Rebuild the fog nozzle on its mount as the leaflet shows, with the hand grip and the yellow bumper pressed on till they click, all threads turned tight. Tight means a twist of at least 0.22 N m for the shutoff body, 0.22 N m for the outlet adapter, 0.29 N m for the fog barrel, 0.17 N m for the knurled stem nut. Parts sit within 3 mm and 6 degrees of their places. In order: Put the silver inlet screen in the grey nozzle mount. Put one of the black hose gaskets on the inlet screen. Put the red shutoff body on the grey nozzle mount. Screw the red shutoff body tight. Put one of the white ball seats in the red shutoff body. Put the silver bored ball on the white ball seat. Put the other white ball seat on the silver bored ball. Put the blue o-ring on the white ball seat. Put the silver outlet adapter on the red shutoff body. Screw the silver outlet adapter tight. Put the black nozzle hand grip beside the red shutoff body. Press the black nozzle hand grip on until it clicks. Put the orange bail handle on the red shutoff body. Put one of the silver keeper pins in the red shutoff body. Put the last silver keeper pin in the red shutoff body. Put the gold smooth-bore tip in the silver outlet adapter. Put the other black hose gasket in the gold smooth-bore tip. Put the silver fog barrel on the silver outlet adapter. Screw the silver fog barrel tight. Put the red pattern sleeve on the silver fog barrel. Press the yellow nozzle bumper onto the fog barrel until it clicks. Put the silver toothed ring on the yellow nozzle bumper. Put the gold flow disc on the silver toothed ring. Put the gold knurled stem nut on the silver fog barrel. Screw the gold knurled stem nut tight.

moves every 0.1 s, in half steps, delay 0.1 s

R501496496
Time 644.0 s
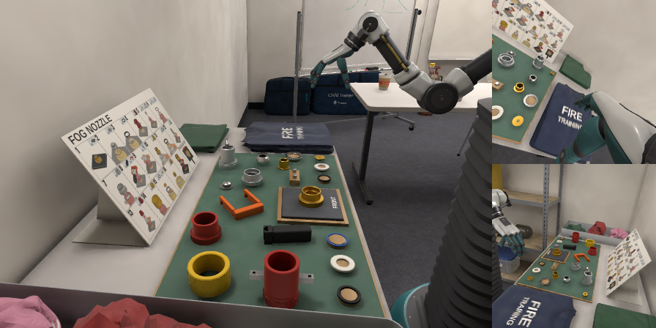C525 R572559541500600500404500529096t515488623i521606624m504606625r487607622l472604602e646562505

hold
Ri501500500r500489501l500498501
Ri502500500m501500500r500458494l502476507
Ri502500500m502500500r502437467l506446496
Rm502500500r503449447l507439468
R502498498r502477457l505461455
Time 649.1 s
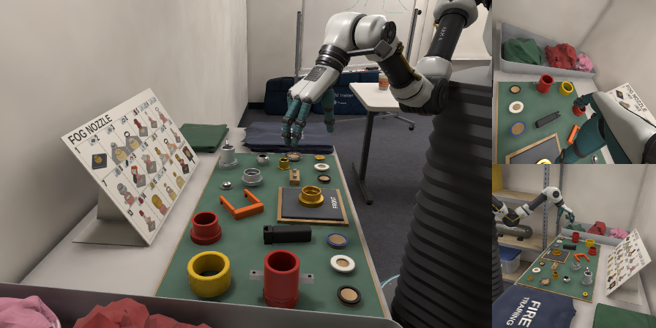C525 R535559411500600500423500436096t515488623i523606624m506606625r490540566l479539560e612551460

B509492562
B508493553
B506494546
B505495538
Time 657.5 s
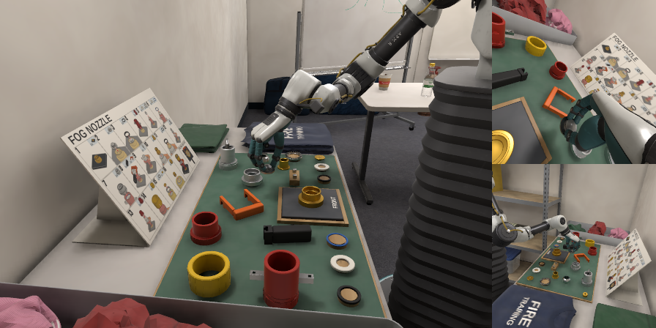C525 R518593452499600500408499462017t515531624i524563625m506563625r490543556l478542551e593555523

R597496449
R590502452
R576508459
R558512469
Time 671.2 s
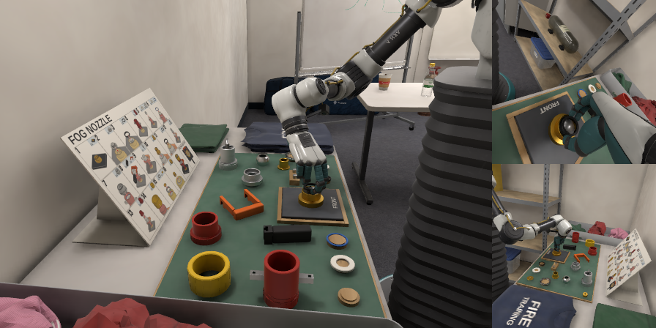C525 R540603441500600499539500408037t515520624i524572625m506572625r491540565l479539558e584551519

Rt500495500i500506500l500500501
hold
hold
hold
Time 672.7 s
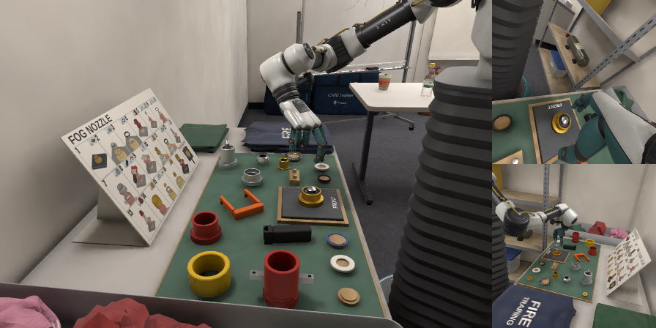C525 R536581455500600499563500422079t515500624i524593625m506594625r491541566l479539559e569526533

R492480539502480500500
R498490520500488500500
hold
R502498500
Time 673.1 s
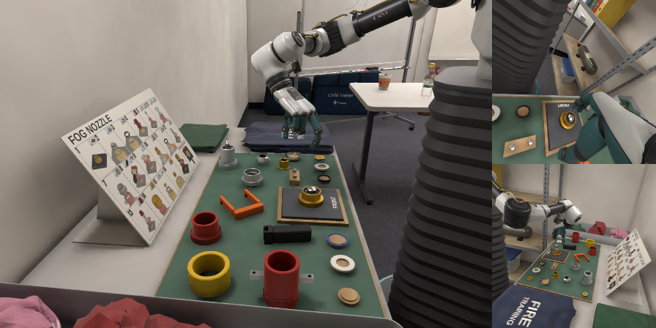C525 R534578462500600499571500430079t515500624i524593625m506594625r491541566l479539559e567520535

hold
hold
B504499506
B512498516
B522497529
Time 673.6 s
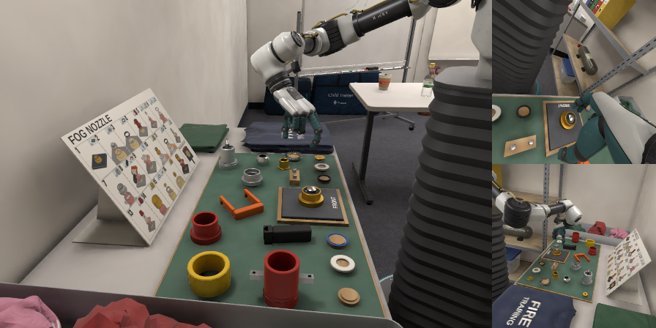C525 R534578460500600499572500431079t515500624i524593625m506594625r491541566l479539559e565520532

B530497540
B537496550
B543495557
B548495563
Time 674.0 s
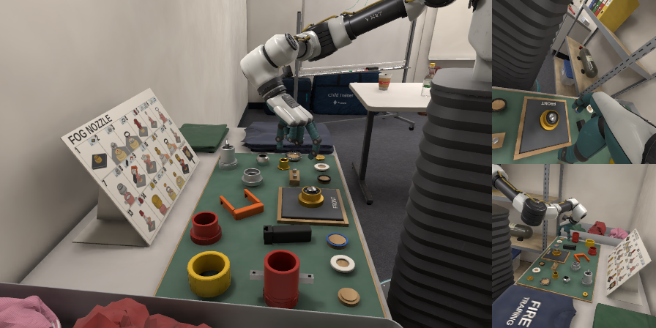C525 R527578434500600499580500440079t515500624i524593625m506594625r491541566l479539559e548521506

B550495566
B550495568
B549496567
B546496563
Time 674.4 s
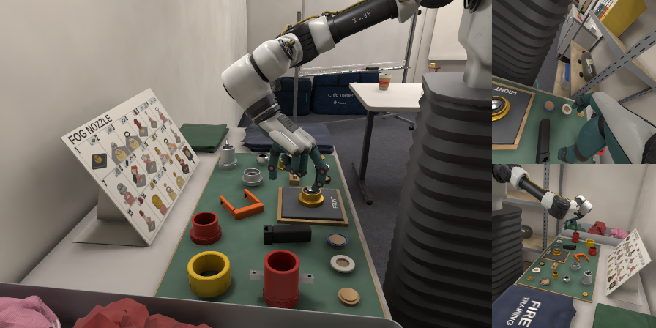C525 R523578392500600500590500456079t515500624i524593625m506594625r491541566l479539559e529520468

B543496558
B536496549
B529497539
B521497528
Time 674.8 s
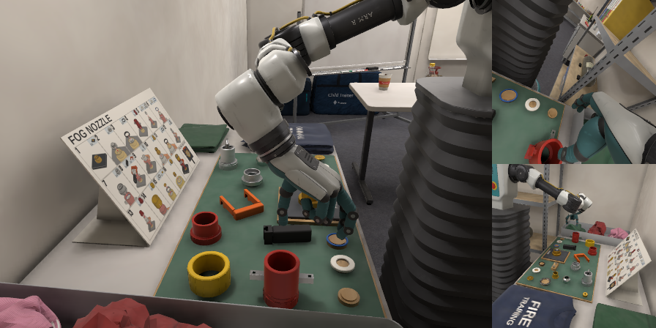C525 R526579357500600500596500471079t515500624i524593625m506594625r491541566l479539559e520520435

B512498516
hold
hold
hold
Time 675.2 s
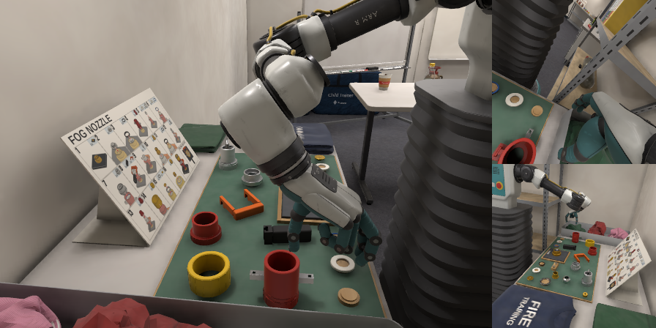C525 R527578348500600500597500475079t515500624i524593625m506594625r491541566l479539559e519519429

hold
hold
hold
hold
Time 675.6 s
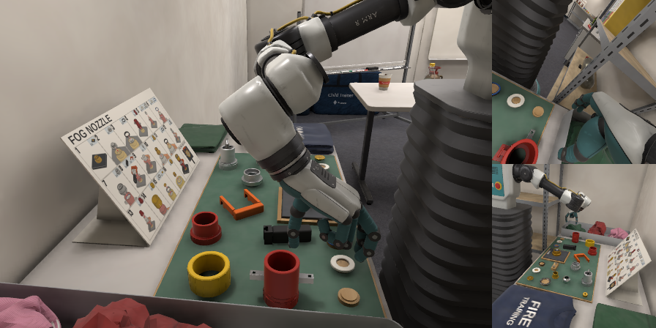C525 R527578349500600499597500474079t515500624i524593625m506594625r491541566l479539559e519520429

hold
hold
R488502518500490500500
R472508535500478500500
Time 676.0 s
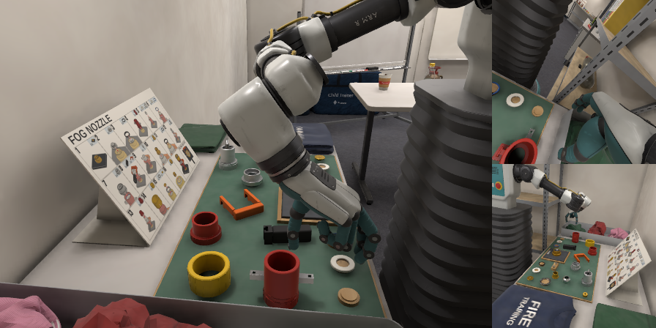C525 R527578349500600499597500475079t515500624i524593625m506594625r491541566l479539559e519520429

R459520549500472500500
R454532554500468500500
R459540550502468500500
R464542543502470500500
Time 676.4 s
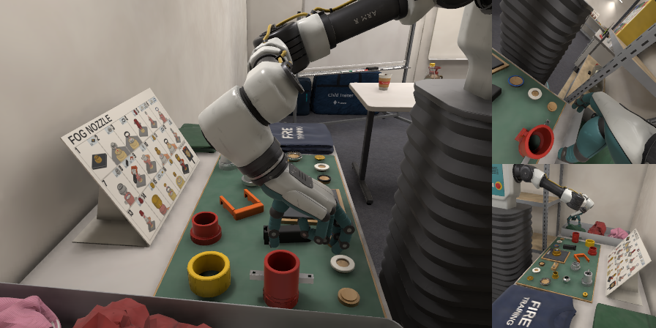C525 R518584359500600499600500495079t515500624i524593625m506594625r491541566l479539559e519520430

R475538529502474502500
R486532519500476502500
R496518509
hold
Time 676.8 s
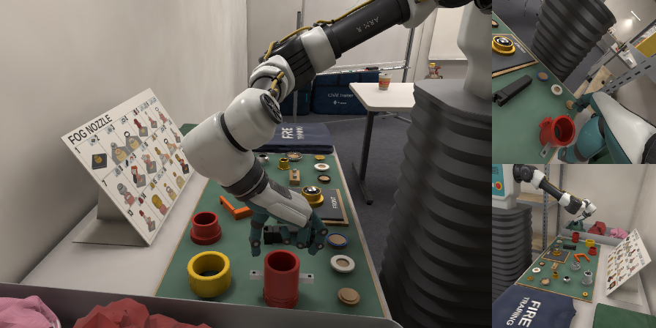C525 R513592364500600499599500513079t515500624i524593625m506594625r491541566l479539559e523527428

hold
R504498501502500500500
hold
hold
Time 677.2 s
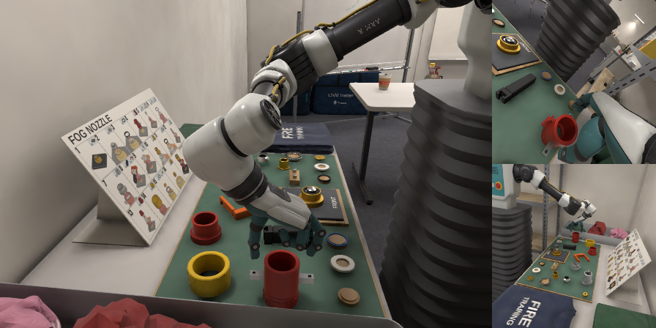C525 R513592365500600500599500514079t515500624i524593625m506594625r491541566l479539559e523528427

hold
hold
R502494500
hold
hold
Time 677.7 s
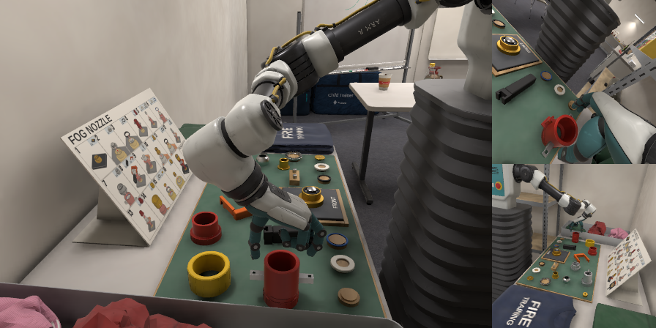C525 R513592365500600500599500514079t515500624i524593625m506594625r491541566l479539559e523528427

hold
R502514498
R502530498500498500500
R502534498
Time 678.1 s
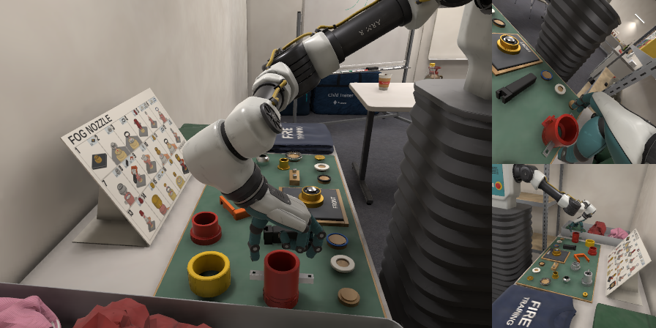C525 R513595364500600500599500514079t515500624i524593625m506594625r491541566l479539559e525531426

R502528498
R502514498
hold
hold
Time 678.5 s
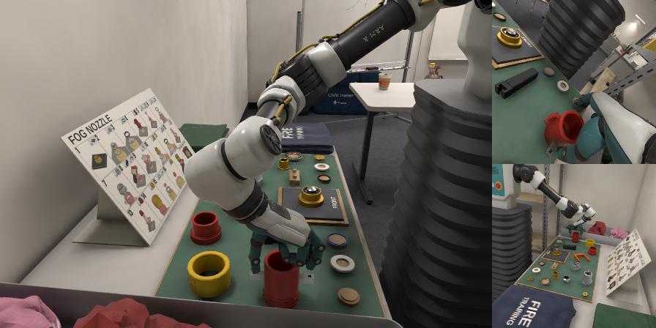C525 R513599364500600500599500515079t515500624i524593625m506594625r491541566l479539559e527534424

R502498502t500507500i500494500m500494500
Rt500513500i500488500m500488500
Rt500512500i500488500m500488500
Rt500503500i500499500m500499500
Rt501513499i500496500m500496499r500500498l500500499
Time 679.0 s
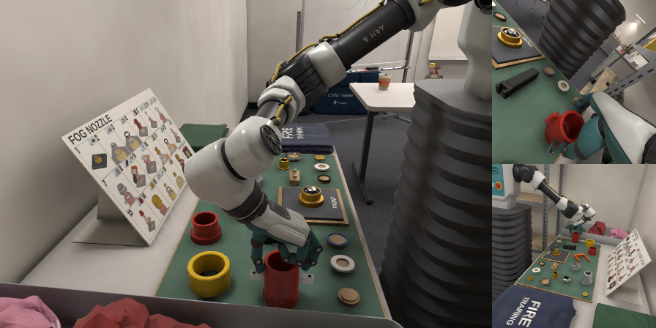C525 R513599364500600500599500514058t515510624i524582625m506583625r491541566l479539559e527534424

Rt502526496i499489499m500489498r499500497l500500497
Rt503535492i499483498m499484496
Rr500500497l501500497
Rt502536491i498480497m499480496r500500497
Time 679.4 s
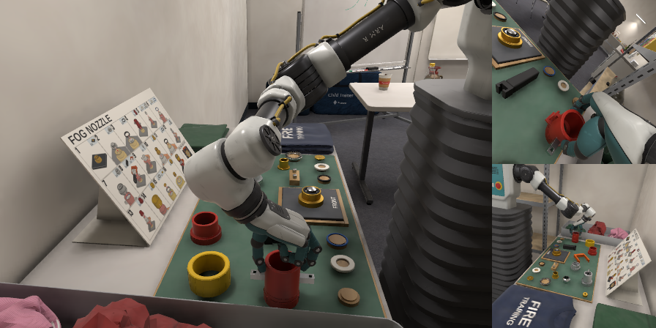C525 R513599364500600500599500514054t515513624i524582625m506583625r490541563l479539557e527534424

Rl501501498
Rt502535491m500481496r500500497l500500498
R502492500t502531493i499484498m500485497l500500498
R502482500t501527495i499487498m501487497r500501497l500500498
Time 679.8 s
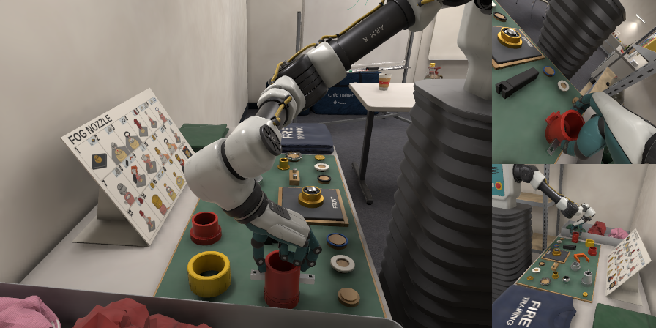C525 R513599364500600500599500514054t515513624i523581625m506582625r490540560l479540554e527534424

R502466500t501523496i499488499m501488498r500501497l500501498
R504448501t500521497i499489499m500489498
R504432501t500520497i499490499m500490498r500501498l500501499
R504426501t500519497l500501499
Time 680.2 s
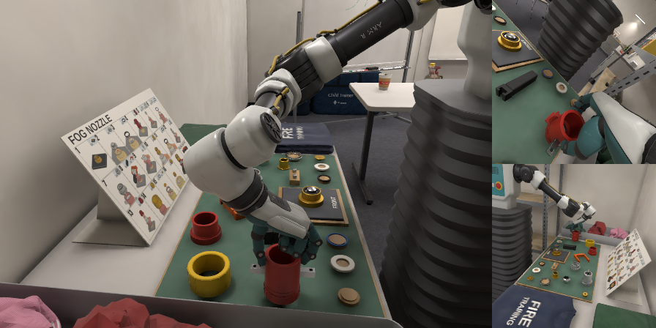C525 R513593364500600500599500515055t515512624i524581626m506582625r490541557l478541552e523527427

R502428500t501524496i499489499m500488498r499501499
R502442500t502530494i499485498m500485497r499501499
R502454500t502533492i499483497m500484496
R502472500m499483496
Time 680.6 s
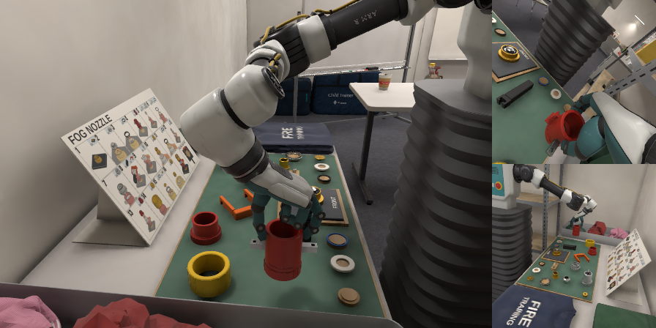C525 R513580364500600500599500514054t514512624i524581626m507582625r490542556l478542551e518516429

R502486500t503533493i498484498m499484496
Rt503531493i498485498
Rt503529494i498486498m500486497
Rt502524496i499488499m500488498
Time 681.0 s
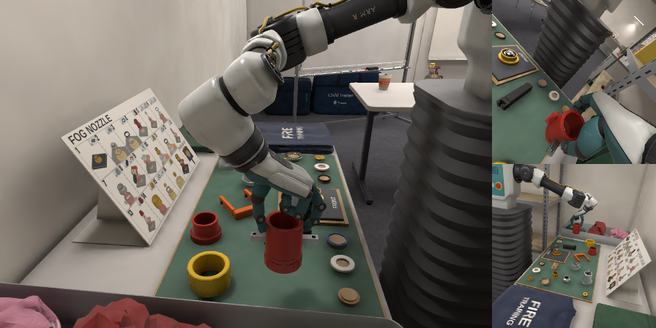C525 R513578364500600500599500514054t515513624i524581625m506582625r490543556l478542551e517515429

Rt501522497i499489499m500489498 B497501494
Rt501521497i499490499 B493503484
Rm500489498 B487506471
Rt501522497i499489499 B482509460
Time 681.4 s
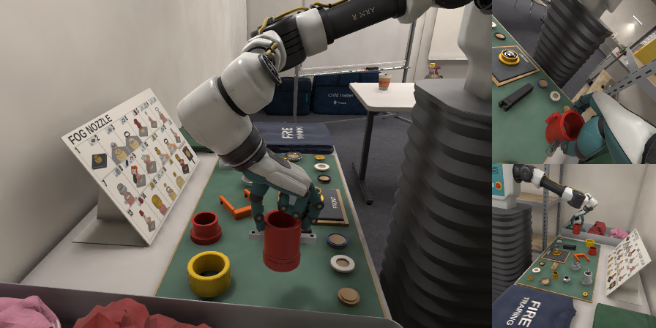C525 R512579369500600501599500512055t515512624i524581626m506582625r490543556l478542551e519515437

Rt502528495i498486498m500486497 B476511449
Rt502532493i498484498m500484496 B472513440
Rt503533493 B469515431
B467517425
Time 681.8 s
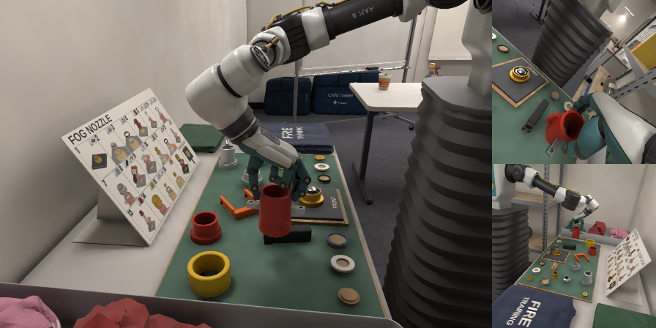C525 R512578398500600500600500497054t515512625i524581626m506582625r490543556l478542551e530514466

Rt502532493 B465518420
B463518418
Rt502530494i499485498m500485497 B464518418
B463519417
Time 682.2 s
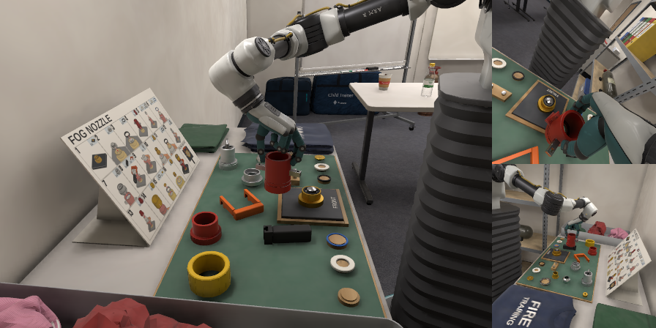C525 R520578441500600500597500474054t515512625i524581626m506582625r490543556l478542551e552515504

Rt502529494i499486498m500486497 B465518420
Rt502527495i498487498 B467516426
Rm499487497 B470515433
Rt502526495 B473513441
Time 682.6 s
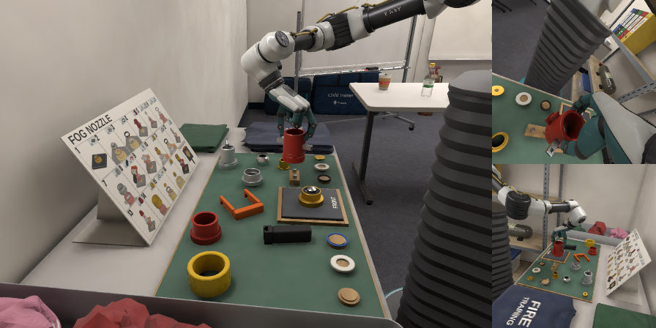C525 R537578480500600500589500454054t515512625i524581625m507582625r490543556l478542551e581515533

B478511450
Rt502527495m500487497 B483508461
B488506472
B493503485
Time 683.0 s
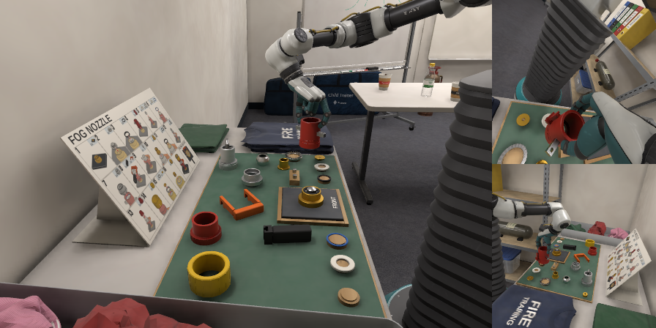C525 R551578501500600500581500442054t515512625i523581625m506582625r490543556l478542551e599515546

hold
Rt501528494i499486498m500486497
hold
hold
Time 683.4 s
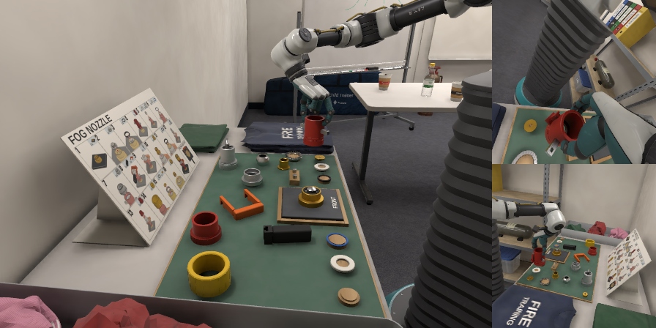C525 R552578504500600500580500441054t515512625i524581625m506582625r490543556l478542551e601515547

hold
hold
R498494473500510500500t502527495i499487498m500487497
R492494443500520500500
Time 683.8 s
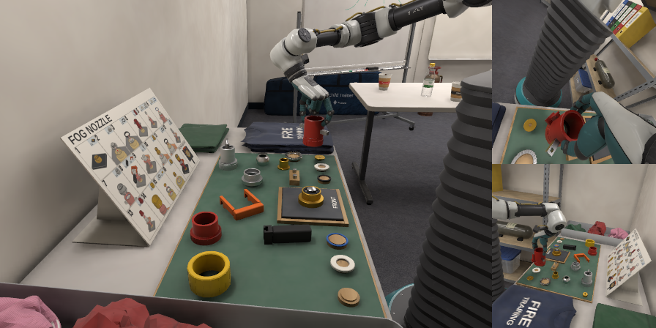C525 R552578503500600500580500440054t515512624i524581625m506582625r490543556l478542551e601516547

R486496413500528500500t501525495
R480494400500530500500
R478494391500530502500t501525496i498488499m500488498
R479494389500530502500
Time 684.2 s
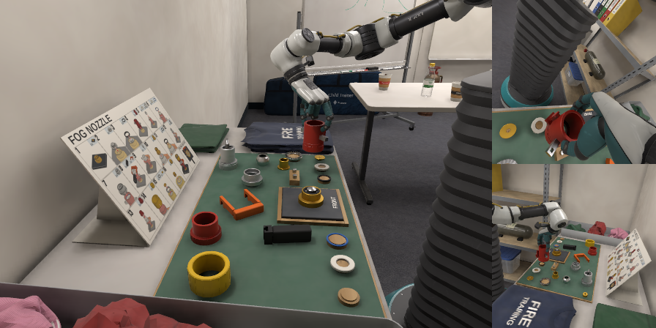C525 R549578486501600500567500426054t514512624i524581625m506582625r490543556l478542551e599530535

R480496391500532500500
R481498390500532500500t502526495m500487497
R480500391500532502500t502527495i499486498m500486497
R480500393500534502500t502528494
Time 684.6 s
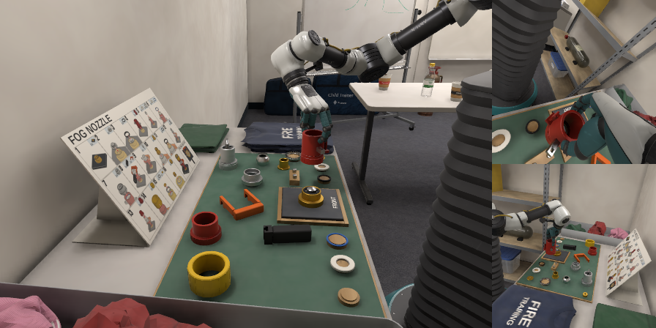C525 R544579464501600500549500413054t515512624i523581626m506582625r490543556l478542551e598543517

R482502402500536502500t502530494i499485498m500485496
R484504413500536502500
R489510434500538502500
R495512458500536502500t502529494i498486498
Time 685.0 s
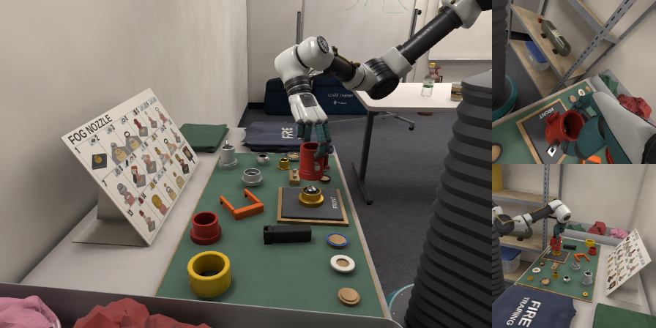C525 R540580444500600500526500404054t514512624i524581625m507582625r490543556l478542551e600549501

R500508482500524502500
Rt502527495i498487498m500486497
Rm500487497
hold
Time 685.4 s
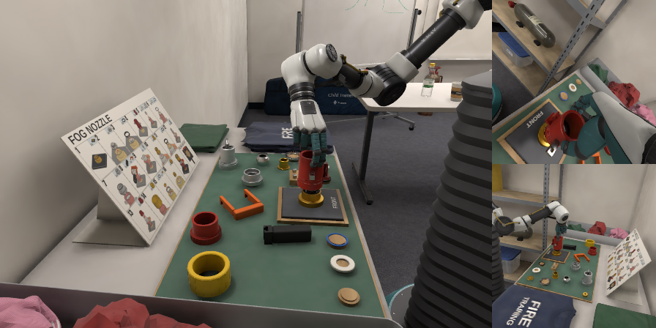C525 R539582441500600500512500401054t514512624i524581625m507582625r490543556l478542551e602551500

R504496499
R509508498500498500500
R515522499500494500500
R512528501
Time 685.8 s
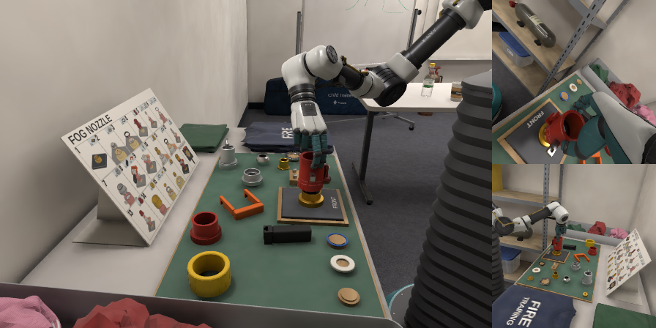C525 R540585441500600500514500401054t514512624i524581625m507582625r490543556l478542551e603552500

R508526502
R504514501
hold
hold
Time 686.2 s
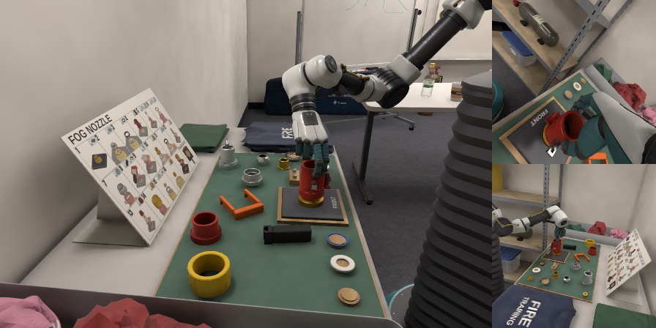C525 R540589441500600500515500401054t514512624i523581625m507582625r490543556l478542551e604553499

R504494499502542500500
R502494498502586498500
R504494499500608500500
R502496498500610502500t504527495
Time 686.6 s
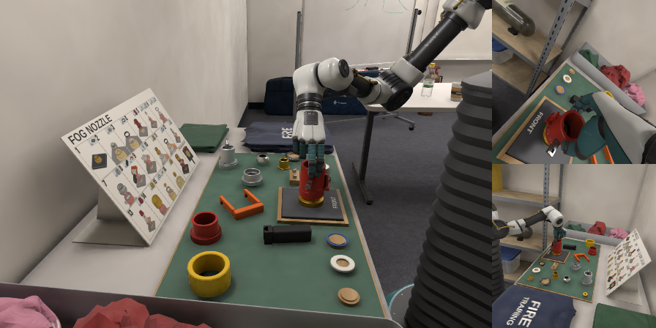C525 R541589441501600501468501405054t514512624i524581625m507582625r490543556l478542551e613558503

R502496498500610502500
R500494498502610500500
R500494498502610500500t504528495m499486497
R500496498502610500500
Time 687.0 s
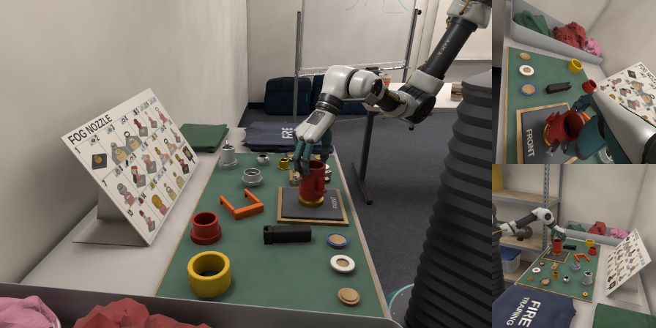C525 R540589441501600500412501453054t515512624i524581625m507582625r490543556l478542551e627566490

R500496500502610500500
R500496500502610500500
R500496500502610500500t502529494i499486498
R500496500502610500500
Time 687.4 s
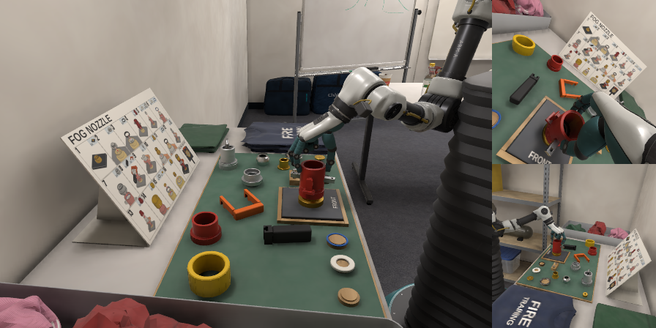C525 R540589441500600499404501528054t516512625i523581625m506582625r490543556l478542551e631565471

R500496500502610498500
R502496502502602498500t501522496i499490499m500490498
R502496502502564500500t501508500i500497500m500496500
R503496505502522500500t500499500i500501500m500501500
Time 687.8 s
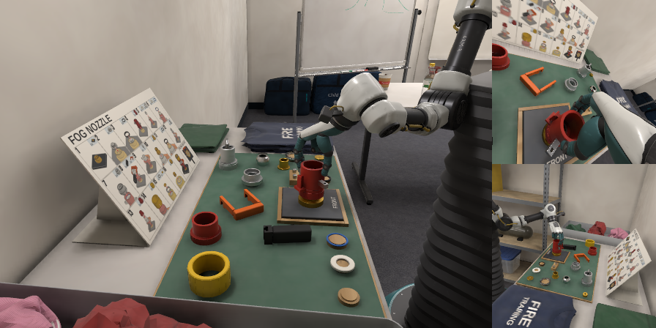C525 R540589441500600499441500580055t515511624i524581625m506582625r490543556l478542551e624559459

R503496505500498498500t501497500i500504500m500503500
R503496503500484498500t501496500i500506500m500506500
R502496500500448500500t500493500i500508500m500508500r500500503l500499504
R502498498500410500500t499494500m500505500r500499504l500499503
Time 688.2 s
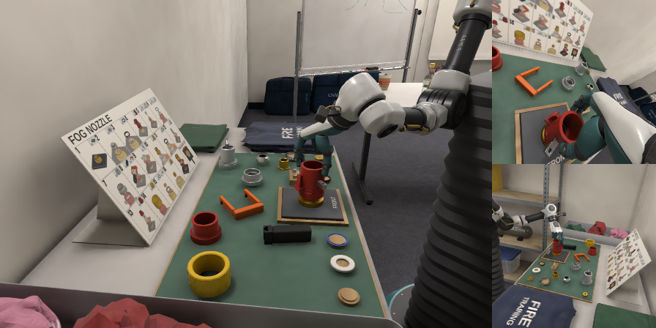C525 R540589441501600499430501571067t516506625i524587625m506587625r490543556l478541552e626560462

R502498498500388500500t499497500i500503500r500498507l501498506
R502496498500386500500t499500500r500499504l501499503
R502496498500386502500t500502500r500501503l500500503
R503496497500384502500r500500502l500500502
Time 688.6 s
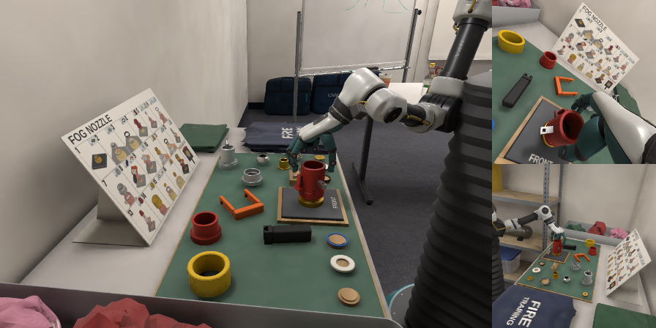C525 R540589441501600500400501500072t515503625i524590625m506590625r490541563l478540557e631566477

R503496497498384500500r500500502
R503496497498388500500
R503496497498388500500r500500501l501500501
R505496497498388500500r500499501
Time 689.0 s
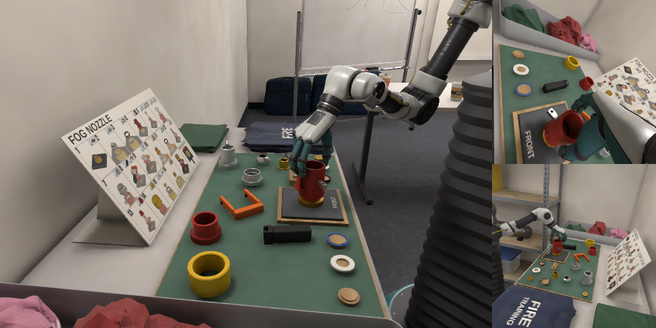C525 R540589441500600501431501428071t515504625i524590625m506590625r490541565l478539559e621563497

R504496499498388498500
R502496498500386498500t500503500i500496500m500496500r500499501
R502496498500384498500t500511500i500488500m500489500
R502496498498388498500t500507500i500494500m500493500
